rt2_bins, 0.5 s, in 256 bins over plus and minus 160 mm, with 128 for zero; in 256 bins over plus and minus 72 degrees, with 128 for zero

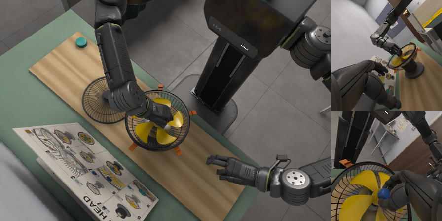R 469 -7 173, 0 -1 -100, -65 76 -1, 23, tips 13 22 104, 20 57 105, 5 57 105, -9 34 53, -18 33 49. L 468 237 212, 14 -36 -92, -32 86 -39, 70, tips 13 2 105, 20 -80 105, 5 -80 106, -8 -34 55, -18 -33 50. Base. Camera 721 147 947, -34 -18 -92, -66 74 10

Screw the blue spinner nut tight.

0 128 129 128 128 128 39 231 127 128 128 128 126 128 128 127 128 128 128 126 128 128 126 128 128 128 128 128 128 35 128 128 128 128 128 128 128 128 128 128 128 128 128 128 128 128 128 128
